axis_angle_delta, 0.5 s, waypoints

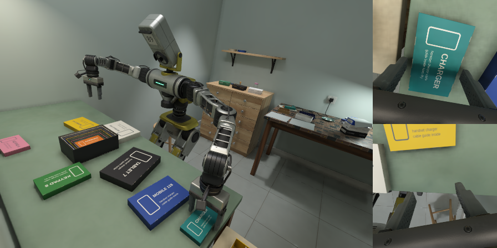R 369 -299 163, 0 0 -100, 34 -94 0, 66. L 430 625 25, 0 0 -100, 9 -100 0, 88. Base. Camera 801 812 526, -70 -58 -41, -67 73 11

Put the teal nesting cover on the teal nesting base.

right position: 0.0 0.0 0.0
left position: 0.0 0.0 0.4; rotation: -0.01 0.01 1.00 0.5; gripper: 6.9
base: 0.0 0.0 0.0
